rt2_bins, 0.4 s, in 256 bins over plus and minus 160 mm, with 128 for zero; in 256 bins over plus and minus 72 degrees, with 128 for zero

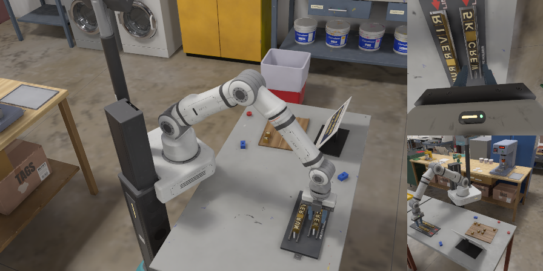R 257 -566 66, 0 -1 -100, 46 -89 1, 34. Base. Camera -590 -1168 1244, 44 66 -61, 79 -60 -9

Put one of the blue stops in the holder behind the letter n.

0 196 159 148 128 128 108 175 128 128 128
